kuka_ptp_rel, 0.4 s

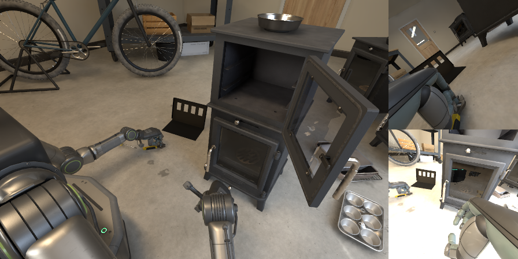R joints -3 59 135 58 -65 48, 459 -351 264, 0 43 -90, 100 0 0, 11, tips 21 35 128, 21 76 130, 8 52 89, -12 48 78, -26 46 71. L joints 26 5 67 22 -33 -18, 793 197 25, 37 -10 -92, -89 24 -38, 0, tips 25 -52 95, 20 -57 148, 7 -52 89, -12 -48 78, -27 -46 71. Torso joints 62. Camera 55 -580 921, 66 46 -59, 59 -81 3

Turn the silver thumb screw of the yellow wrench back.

R: GRIP(11.1)
L: PTP_REL {A1 -0.36, A2 0.09, A3 0.49, A4 0.13, A5 -0.17, A6 -0.09}
L: SET_index({index_x -0.1, index_y 1.5, index_z -0.9})
